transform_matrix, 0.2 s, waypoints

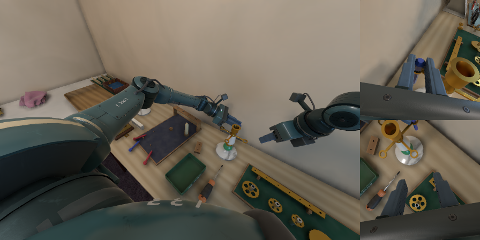R 504 -74 242, 30 30 -91, 71 -71 0, 44. L 614 36 164, 17 -92 -35, -98 -18 0, 17. Base. Head 32 42. Camera 100 45 579, 63 40 -67, 54 -84 0
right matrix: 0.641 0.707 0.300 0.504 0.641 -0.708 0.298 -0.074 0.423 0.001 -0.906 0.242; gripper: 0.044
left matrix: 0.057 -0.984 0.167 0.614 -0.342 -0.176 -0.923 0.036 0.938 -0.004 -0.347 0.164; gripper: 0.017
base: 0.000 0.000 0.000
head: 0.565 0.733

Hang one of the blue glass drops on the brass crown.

right matrix: 0.641 0.707 0.300 0.504 0.641 -0.708 0.298 -0.074 0.423 0.001 -0.906 0.241
left matrix: 0.057 -0.984 0.167 0.613 -0.343 -0.177 -0.922 0.035 0.937 -0.005 -0.348 0.160; gripper: 0.000
